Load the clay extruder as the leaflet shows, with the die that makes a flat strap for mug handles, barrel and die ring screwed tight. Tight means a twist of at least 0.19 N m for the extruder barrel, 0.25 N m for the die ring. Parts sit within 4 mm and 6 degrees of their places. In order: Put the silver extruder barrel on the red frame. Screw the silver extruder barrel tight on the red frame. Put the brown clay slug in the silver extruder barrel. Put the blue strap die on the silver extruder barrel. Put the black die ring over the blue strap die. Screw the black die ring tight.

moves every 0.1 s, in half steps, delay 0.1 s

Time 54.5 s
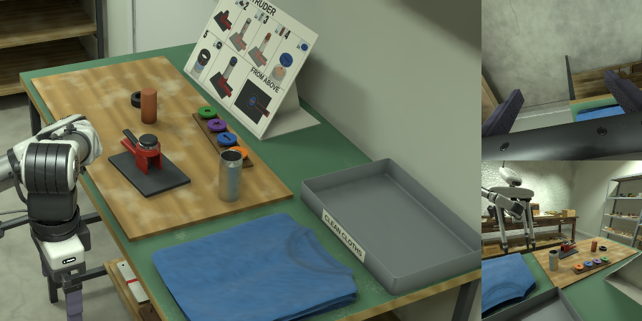C534 R443715469500600500454500589110e435698549

hold
B503502500
B510508500
B520516500
B530523501
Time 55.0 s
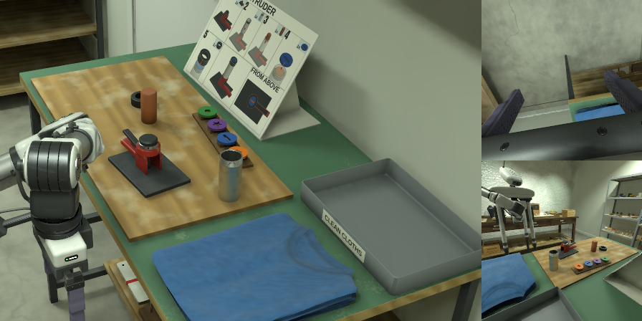C534 R444715472500600501454500589110e435698550

B538529501
B544534501
B549537500
B551539501
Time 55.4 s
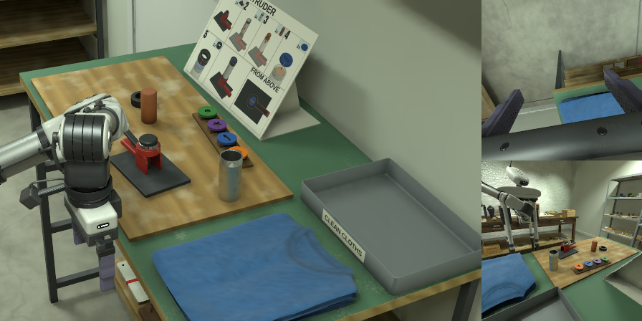C534 R454715492500600500454500589110e443698568

B551539501
B548537501
B543533500
B537529500
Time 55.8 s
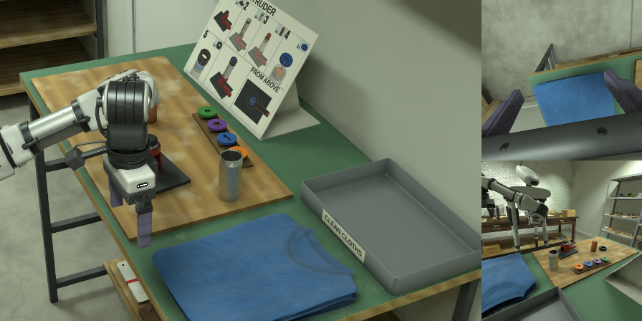C534 R465715517500600500453500588110e455698593

B530523500
B521516501
B510508501
hold
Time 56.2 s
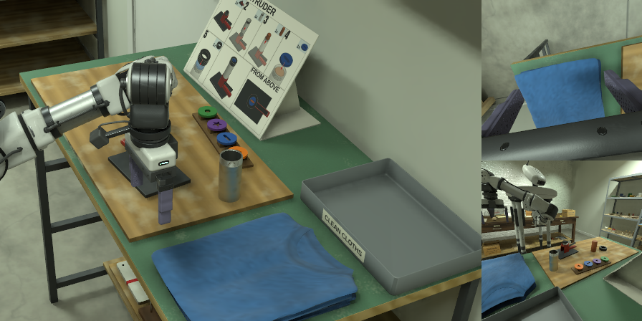C534 R472715531500600500453500588110e462698609

hold
hold
hold
hold
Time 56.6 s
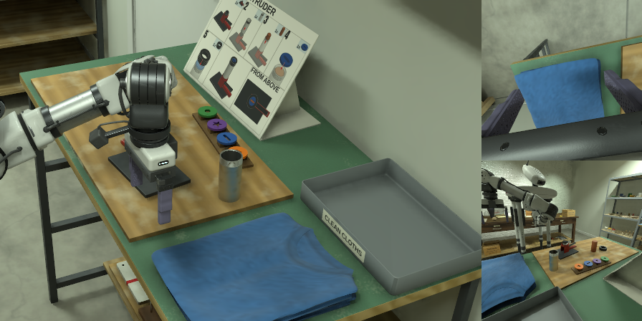C534 R471715530500600500453500588110e462698610

hold
R506500511500496500500e488486516
R514502526500492500500e477474535
R524504545500486500500e464464553
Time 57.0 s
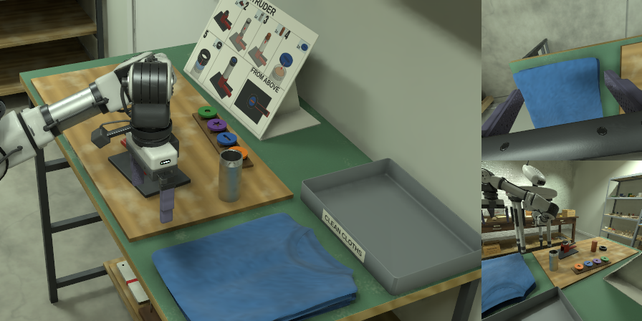C534 R472715532500600500451500587110e461697611

R534506562500480500500e461474562
R543506578500474500500e466496563
R552508589500472500475e471512563
R554510593500470500500e471516560
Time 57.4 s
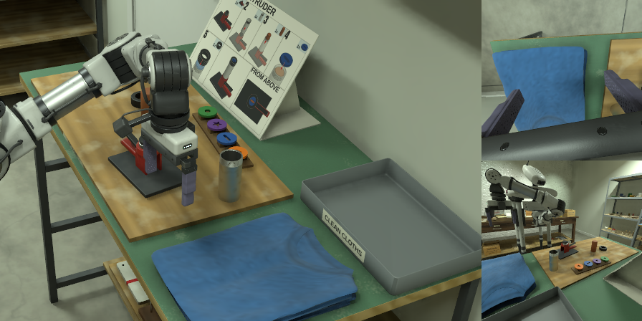C534 R480716547500600500438500579110e454693623

R551510593500470500500e460498558
R551510593500470500500e451482553
R553510595500468500500
R553512595501468499500
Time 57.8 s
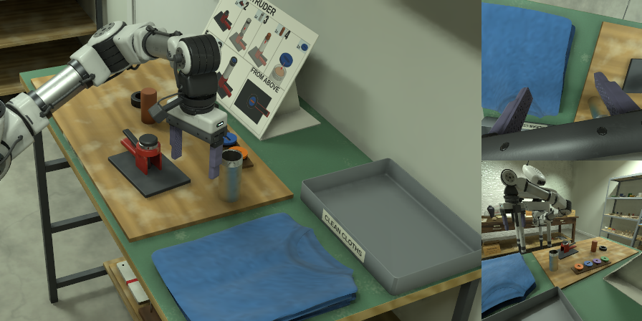C534 R491719567500600500422500563085e445693635

R554512593501470499500
R551512593501470499500
R551514593500470500500e480506522
R551516593500470500500
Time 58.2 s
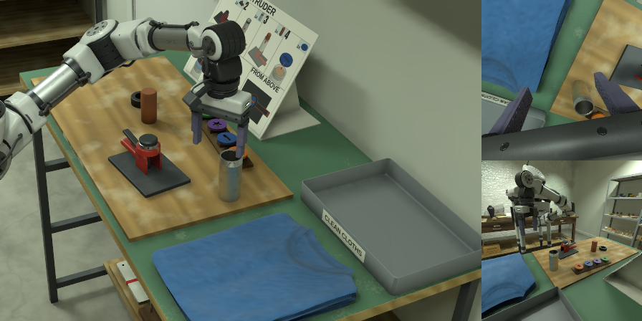C534 R502721587500600500410500543085e440695643

R551518590501470499500
R545518582501472499500
R538518568500476500500
R527518548500482500500
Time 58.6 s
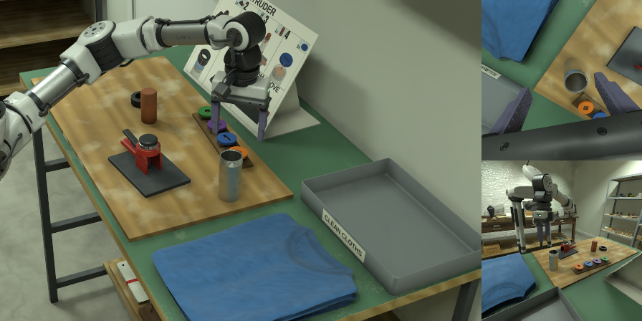C534 R512725606500600499403500523085e438698646

R516518527501490499500
R508510512501496499500
hold
hold
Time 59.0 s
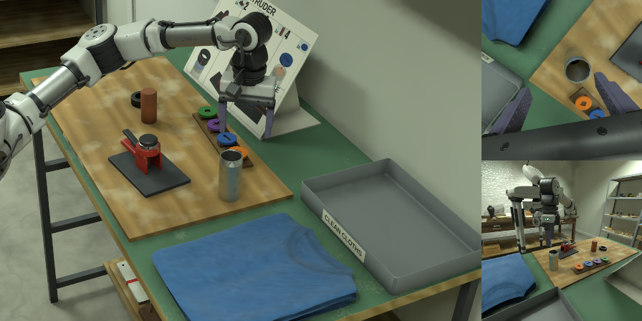C534 R515728612500600500401500516085e438700647

hold
hold
hold
R500500497
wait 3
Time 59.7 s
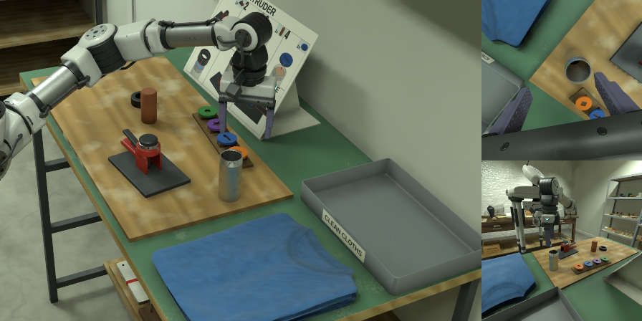C534 R515728611500600500401500516085e438700647

R492506506e491496508
R482516511
R473532519
R470546522
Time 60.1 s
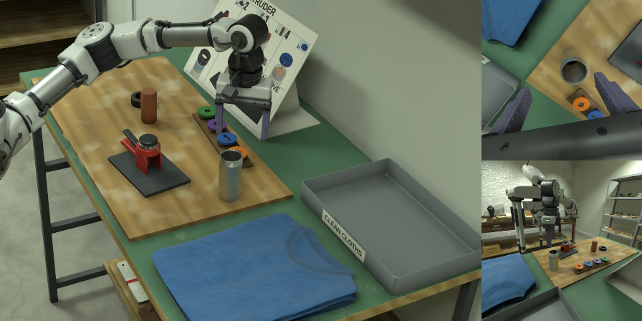C534 R512730613500600500401500516085e436700648

R480542517
R489530506
R496516502
hold
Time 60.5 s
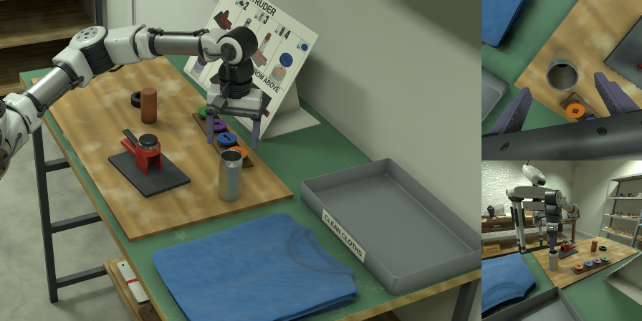C534 R508738615500600500401500516085e431705654

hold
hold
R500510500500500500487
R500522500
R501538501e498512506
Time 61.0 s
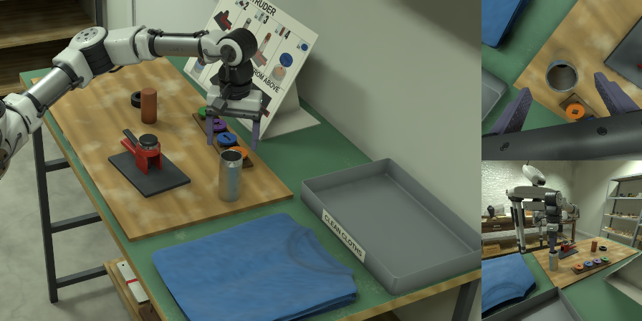C534 R508739615500600500401500516085e431706654

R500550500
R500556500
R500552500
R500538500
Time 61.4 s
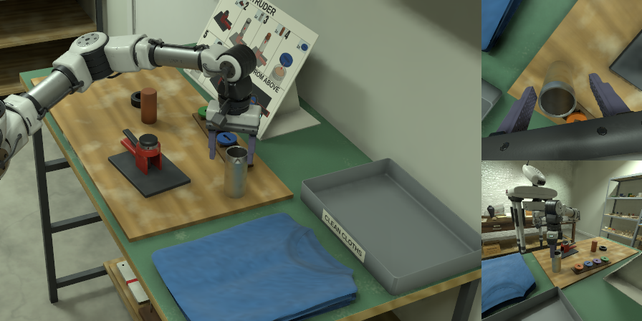C534 R509749616500600500401500516072e431710656

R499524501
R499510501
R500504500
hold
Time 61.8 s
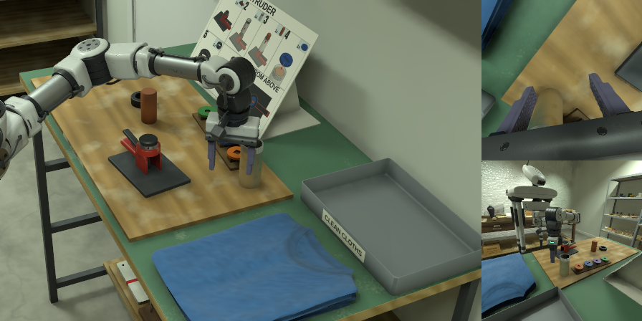C534 R508755616500600500401500516072e430713657

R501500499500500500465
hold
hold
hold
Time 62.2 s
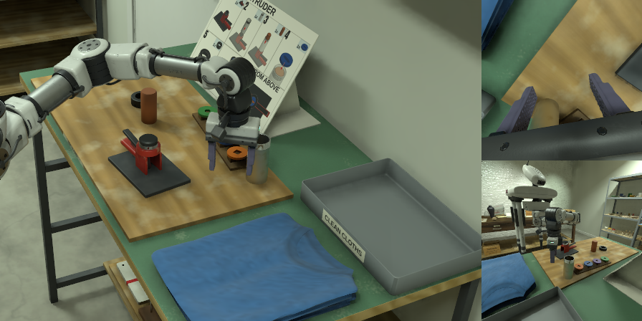C534 R509755616500600500401500516068e430713657

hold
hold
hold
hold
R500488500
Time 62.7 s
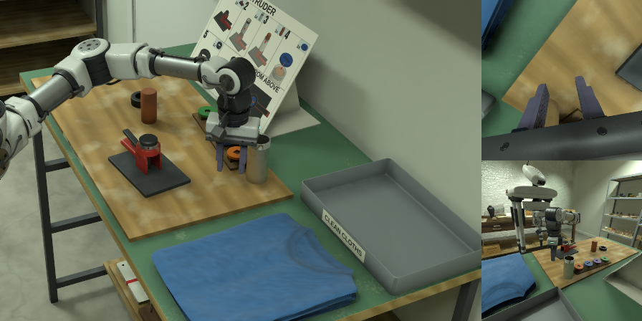C534 R509755616500600500401500516037e430713657

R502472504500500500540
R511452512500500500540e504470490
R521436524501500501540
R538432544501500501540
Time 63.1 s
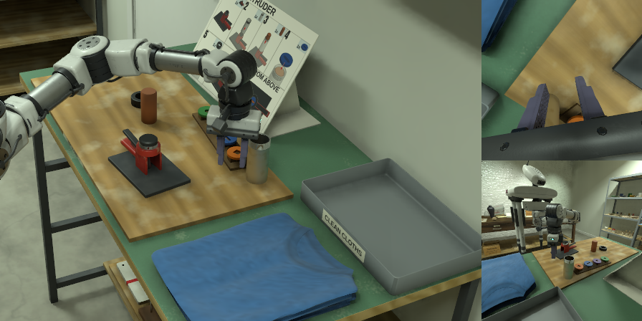C534 R510749617500600500401500516037e431710656

R550440561500500500540
R556462566500500500534
R552484559e531488471
R535504542
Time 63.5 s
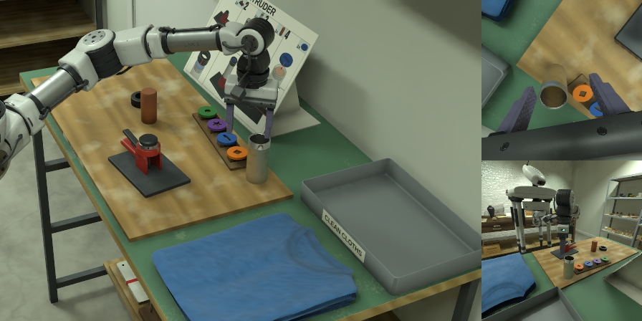C534 R519737628499600500401500516077e436705650

R520514523
R509512511
hold
R500502500
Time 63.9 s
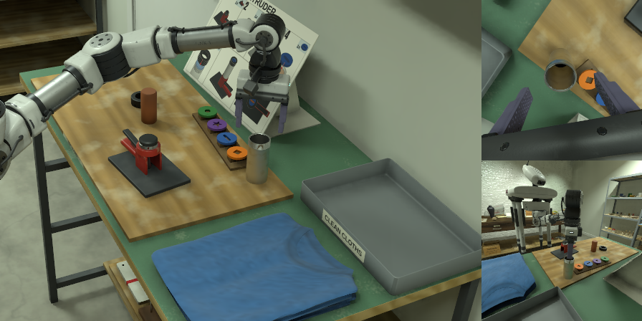C534 R524738634499600500401499516085e439705648

hold
hold
hold
R500510500500500500487
R501520499
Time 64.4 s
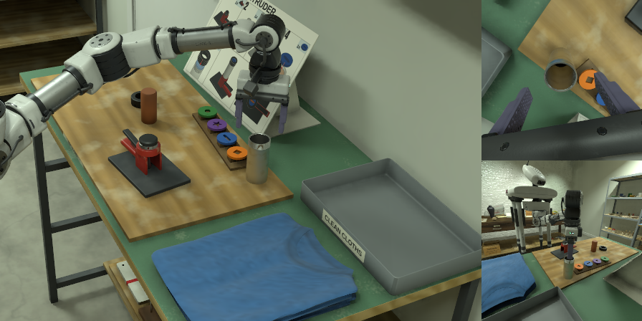C534 R524738634500600500401500516085e439705648

R501538499
R501552499
R501556499
R501552499e494522510
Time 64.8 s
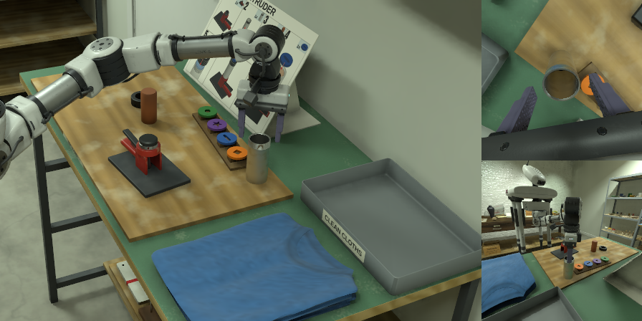C534 R525746634500600500401500516072e439709650

R500538500
R500524500
R500510500
hold
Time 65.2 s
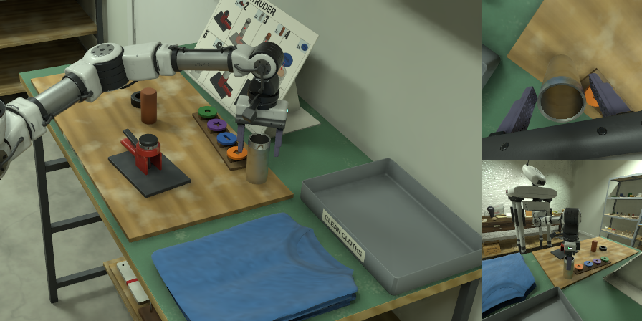C534 R525754634500600500401500516072e438713651

R500500500
R500500500500500500465
hold
hold
hold
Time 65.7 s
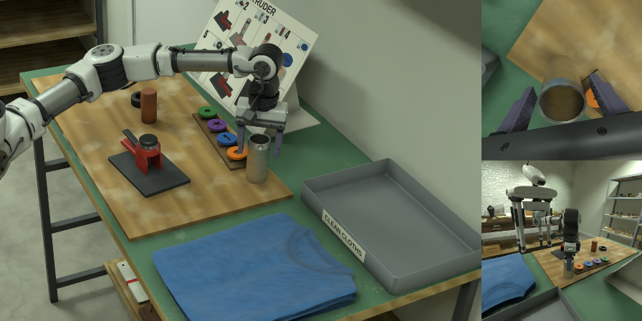C534 R525755634500600500401500516068e438714651

hold
hold
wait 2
R500488500
R497476500
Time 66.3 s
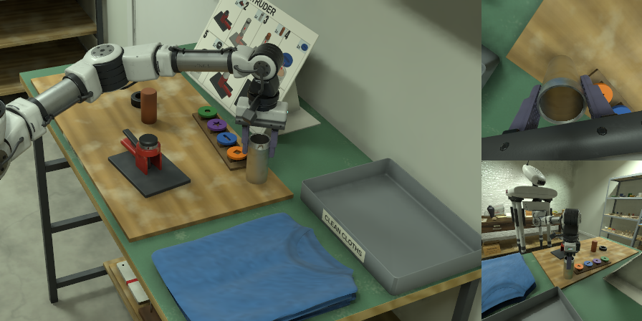C534 R525755634500600500401500516051e438713651

R489458501500496500500
R473446503500490500500
R446442503500482500500e458468524
R422448503500474500500e432468538
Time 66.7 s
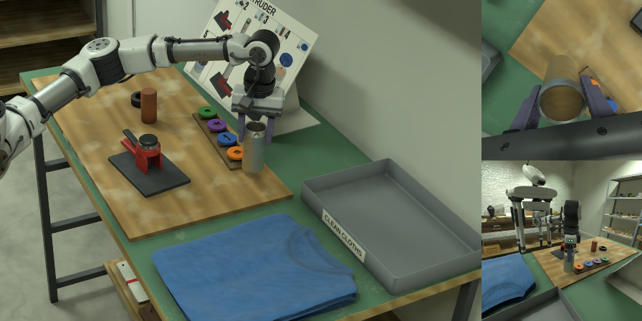C534 R521746634500600500401500511051e437710652

R410452506500470500500e423472542
R404456506500470500500e420478539
R404458506499470501500e420478533
R404462506499470501500e418480529
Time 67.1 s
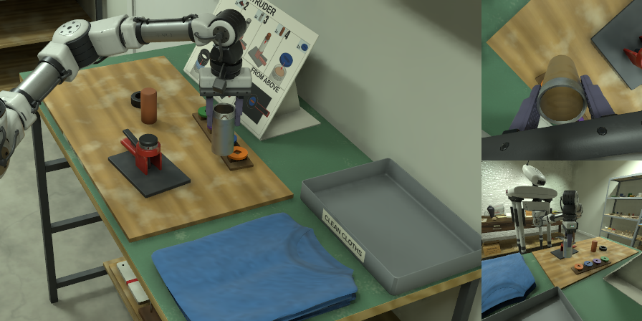C534 R501736635501600501401501490051e421704660

R403464505499470501500e417480525
R400466505499470501500e414484522
R401470506499470501500e412486518
R404476506499470501500e403470507
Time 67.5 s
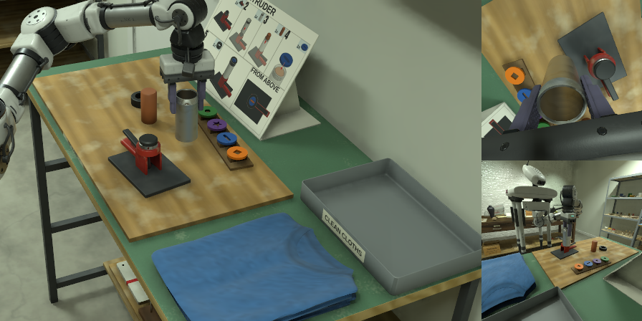C534 R480728636500600500405501468051e403700665

R411486504499470501500e399458496
R425496503500472500500e413472495
R451508502500480500500e445492499
R475514502499488501500
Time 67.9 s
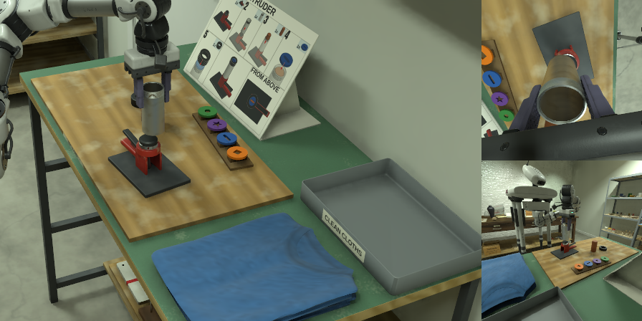C534 R463726636501600501414501449051e383694666

R490510502
R497504500
hold
hold
hold
